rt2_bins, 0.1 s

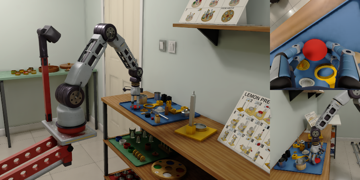R 820 85 840, 0 0 -100, 59 81 0, 57, tips 19 -37 147, 18 36 147, -18 36 146, -18 -37 147. Base. Camera -233 -1365 1449, 57 78 -26, 81 -58 1

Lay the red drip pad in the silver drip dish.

0 128 128 131 128 128 128 170 128 128 128 128 128 128 128 128 128 128 128 128 128 128 128
